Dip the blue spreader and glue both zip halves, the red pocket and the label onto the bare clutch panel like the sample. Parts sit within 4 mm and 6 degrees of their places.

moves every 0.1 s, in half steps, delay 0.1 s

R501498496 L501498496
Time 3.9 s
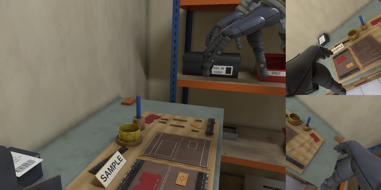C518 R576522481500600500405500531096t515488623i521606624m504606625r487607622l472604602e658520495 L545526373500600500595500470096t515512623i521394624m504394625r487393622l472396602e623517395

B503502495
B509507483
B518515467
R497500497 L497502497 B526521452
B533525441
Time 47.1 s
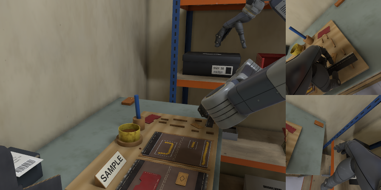C518 R590522501500600500424500565096t515488623i521606624m504606625r487607622l472604602e670520481 L562592457500600500592500460012t518473607i518435609m507455563r490458556l478459551e545550380

L492498475500538500500
L494500476500538500500
L495500478500538498500e466506454
L493500478500538498500e466502454
L492500475500538500500e469502453
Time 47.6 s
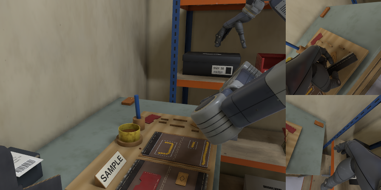C518 R590522501500600500424500565096t515488623i521606624m504606625r487607622l472604602e670520481 L561592452500600500572500431012t518473607i518435609m507455563r490457556l478458551e536553368

L494500476500538500500
L494498476500538500500
L494498476500538500500
L494500476500538498500
L492500475500538498500e474490458
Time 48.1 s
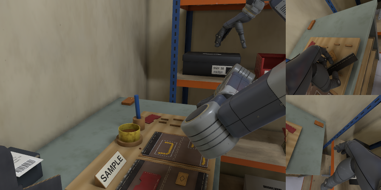C518 R590522501500600500424500565096t515488623i521606624m504606625r487607622l472604602e670520481 L559592446500600500543500410012t518473607i518435609m507455563r490457556l478458551e529553355

L491498477500536500500e473484462
L491498477500536500500e476482465
L493500478500538500500e476482465
L494500476500538500500e477480467
L494498476500538500500e478476472
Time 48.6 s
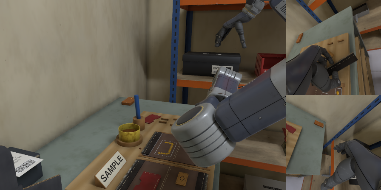C518 R590522501500600500424500565096t515488623i521606624m504606625r487607622l472604602e670520481 L557592440500600500508500400012t518473607i518435609m507455563r490457556l478458551e522550344

L491498477500538500500e478474474
L491500477500538500500e479474478
L492500475500538500500
L494500476500538500500
L494500476500538498500
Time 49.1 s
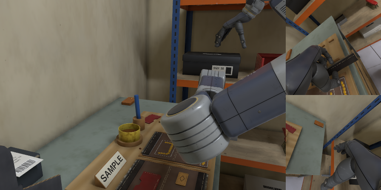C518 R590522501500600500424500565096t515488623i521606624m504606625r487607622l472604602e670520481 L555592434500600500473500404012t518473607i518435609m507455563r490457556l478458551e517543337

L493500478500538498500
L493498478500538500500
L493498478500538500500
L494500476500538500500
L494500476500538500500
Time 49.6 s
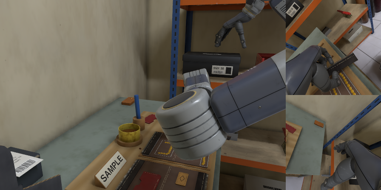C518 R590522501500600500424500565096t515488623i521606624m504606625r487607622l472604602e670520481 L553592429501600500444500417012t518473607i518435609m507455563r490457556l478458551e514540334

L494500476500540500500e496492507
L493500478500540500500e495490511
L493500478500538500500
L494500476500538500500
L494500476500538500500
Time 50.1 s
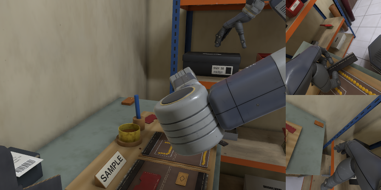C518 R590522501500600500424500565096t515488623i521606624m504606625r487607622l472604602e670520481 L551592422501600500416501446012t518473607i518435609m507455563r490457556l478458551e514539335

L493498478500538500500
L493498478500538500500
L494500476500538500500e495486519
L494502476500538502500
L491502477500538502500
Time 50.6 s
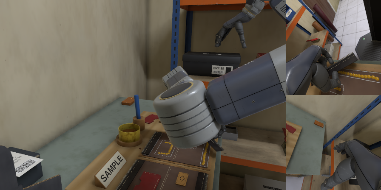C518 R590522501500600500424500565096t515488623i521606624m504606625r487607622l472604602e670520481 L549592416501600500402501479012t518473607i518435609m507455563r490457556l478458551e513537339

L493502478500538500500
L494502476500536500500
L494504476500536500500
L493506478500536500500e499488520
L495514480500534500500e499488520
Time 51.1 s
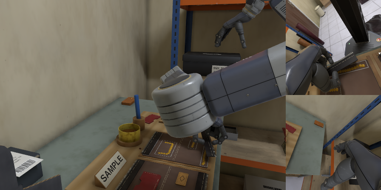C518 R590522501500600500424500565096t515488623i521606624m504606625r487607622l472604602e670520481 L547593411501600500401501515012t518473607i518435609m507455563r490457556l478458551e513535343

L496520483500528500500
L499514489500516500500
hold
L501500496
hold
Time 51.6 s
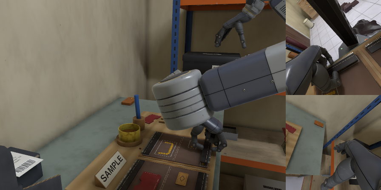C518 R590522501500600500424500565096t515488623i521606624m504606625r487607622l472604602e670520481 L546597408501600500406501535012t518473607i518435609m507455563r490457556l478458551e513534346

hold
hold
hold
L500500498
hold
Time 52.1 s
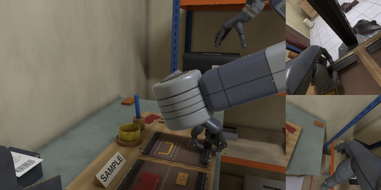C518 R590522501500600500424500565096t515488623i521606624m504606625r487607622l472604602e670520481 L546597407501600500406501535012t518473607i518435609m507455563r490457556l478458551e513534346

hold
hold
L502504499
L502510499501500502500
L500512498
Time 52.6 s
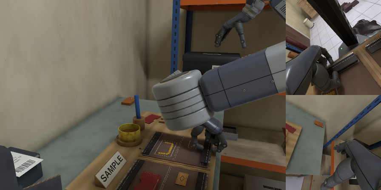C518 R590522501500600500424500565096t515488623i521606624m504606625r487607622l472604602e670520481 L546597407501600500406501534012t518473607i518435609m507455563r490457556l478458551e513534346

L500512498
L500510498
L500506498
hold
hold
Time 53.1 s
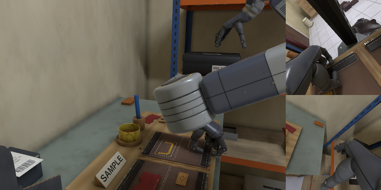C518 R590522501500600500424500565096t515488623i521606624m504606625r487607622l472604602e670520481 L546600408500600500406499534012t518473607i518435609m507455563r490457556l478458551e514535346

Lt500493497i501508497
Lt500498499i500503499
Lt500501500i500499500
Lt500503500i500498500
Lt500504501i500496500
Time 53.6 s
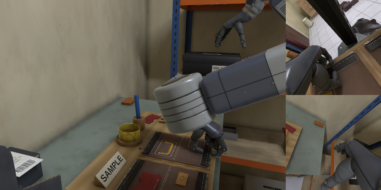C518 R590522501500600500424500565096t515488623i521606624m504606625r487607622l472604602e670520481 L546600408500600500406499534012t518473607i518435609m507455563r490457556l478458551e514535346

Lt500505500i500495500
Lt498510501i498488499m500501505r500502504l500502504
Lt496513505i497487503m500500506r500501504l500501503
Lt497509504m500500506r500502507l501502506
Lt498507503m500500506l500501503
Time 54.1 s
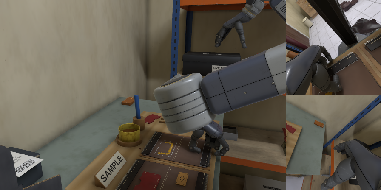C518 R590522501500600500424500565096t515488623i521606624m504606625r487607622l472604602e670520481 L546600408500600500406500535028t516482608i516423609m507456567r490459559l478460553e514535346

Lt499506502m500501505r500500504l500500503
L498504500t499506502r500500502l500500502
L498496500t499506502m500500502r500500502
L499470498
L499436498t500504501r500500502l501500501
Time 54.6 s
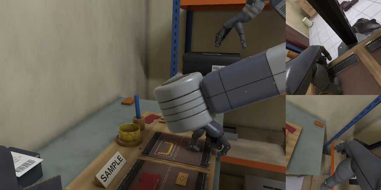C518 R590522501500600500424500565096t515488623i521606624m504606625r487607622l472604602e670520481 L546599408499600501406499534035t514488611i515419612m507456573r490459565l478460558e514535346

L497410503500494498500t501498499r500500501e484460498
L496402509500486498500t501497499e484456500
L488418515500476500500l500501501e488466499
L482444522500466500500e492478498
L480464528500462500500t500499500
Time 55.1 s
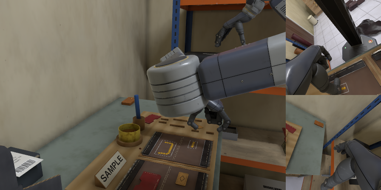C518 R590522501500600500424500565096t515488623i521606624m504606625r487607622l472604602e670520481 L544578410500600501403499525036t515488611i515419612m507456574r490459566l479461559e510526345

L478478528500464500500
L479488526500464500500
L481494526500462500500
L480498528500462500500e500500494
L478500528502464500500e498496493
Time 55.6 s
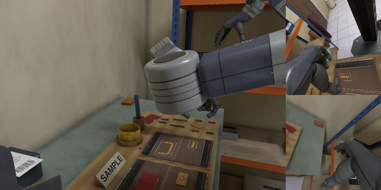C518 R590522501500600500424500565096t515488623i521606624m504606625r487607622l472604602e670520481 L539572418500600500401500490035t515488611i515419612m507456574r490460566l479461560e509525343

L478500528502464500500
L481498526500464500500
L481498526500464500500
L478500528502462500500
L478500528502462500500
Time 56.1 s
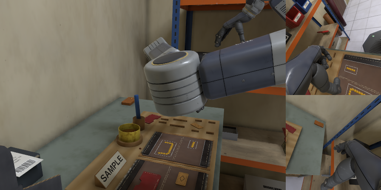C518 R590522501500600500424500565096t515488623i521606624m504606625r487607622l472604602e670520481 L533572426500600499410500456035t515488611i515419612m507456574r490460566l479461560e509525342

L481498526502464500500e499496498
L481498526502464500500e498494500
L481498526500464500500e498492500
L481500526500462500500
L480500528502462500500
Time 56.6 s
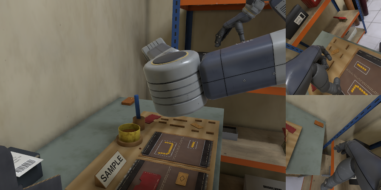C518 R590522501500600500424500565096t515488623i521606624m504606625r487607622l472604602e670520481 L527572434500600500431500428035t515488611i515419612m507456574r490460566l479461560e509524341

L480498528502464500500
L480498528500464500500
L478498528500464502500
L479498526501464502500e497482512
L481498526502462500500e497480512
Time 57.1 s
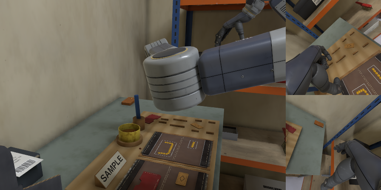C518 R590522501500600500424500565096t515488623i521606624m504606625r487607622l472604602e670520481 L522572442500600500457500410035t515488611i515419612m507456574r490460566l479461560e509523343

L481498526500462500500
L481500526500464500500
L480498528502464500500
L480498528502462500500
L481498526500462500500
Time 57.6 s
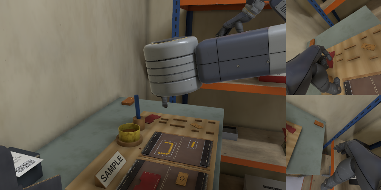C518 R590522501500600500424500565096t515488623i521606624m504606625r487607622l472604602e670520481 L516573450500600500490500400035t515488611i515419612m507456574r490460566l479461560e508518347

L481498526500464500500e506482534
L479498526500464500500e507482537
L478498528502462500500e509484537
L480500528502462500500
L481498526500462500500
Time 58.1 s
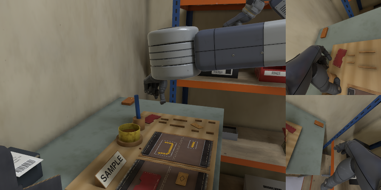C518 R590522501500600500424500565096t515488623i521606624m504606625r487607622l472604602e670520481 L510572459500600500529500404035t515488611i515419612m507456574r490460566l479461560e510514355

L481500526500462500500
L481502526500464502500
L481506526500464502500
L479514526502462500500
L479526526502462500500
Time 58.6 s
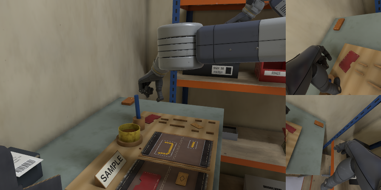C518 R590522501500600500424500565096t515488623i521606624m504606625r487607622l472604602e670520481 L504573467500600499560500420035t515488611i515419612m507456574r490460566l479461560e515512367

L481548524500466500500e541516558
L484566523500470500500
L490570514502480500500
L497564503
L499538498500498502500
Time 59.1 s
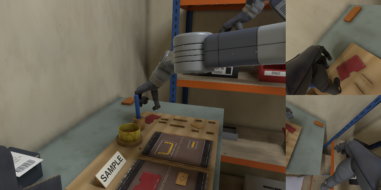C518 R590522501500600500424500565096t515488623i521606624m504606625r487607622l472604602e670520481 L500587474500600500581500441035t515488611i515419612m507456574r490460566l479461560e525518380

hold
hold
hold
hold
hold
